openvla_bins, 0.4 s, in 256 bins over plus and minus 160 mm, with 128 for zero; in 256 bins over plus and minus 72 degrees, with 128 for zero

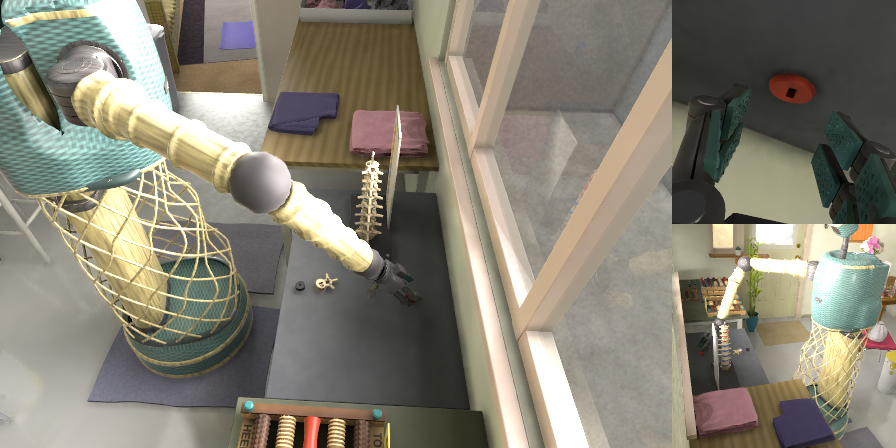R 227 206 1348, 62 43 65, -22 -71 67, 62. Base. Camera 1171, 0 -69 -72

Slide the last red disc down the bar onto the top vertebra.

141 137 143 128 128 128 141 128 128 128
